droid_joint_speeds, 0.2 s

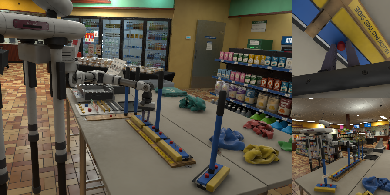R joints -30 84 95 99 96 86 75, 725 -178 63, 0 -1 -100, -59 81 0, 21. Torso joints 675. Base. Camera -419 -1160 583, 73 64 -24, 66 -74 6

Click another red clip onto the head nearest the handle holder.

[0.00, 0.00, 0.00, 0.00, 0.00, 0.00, 0.00, 0.71, 0.000, 0.000, 0.000, 0.00]
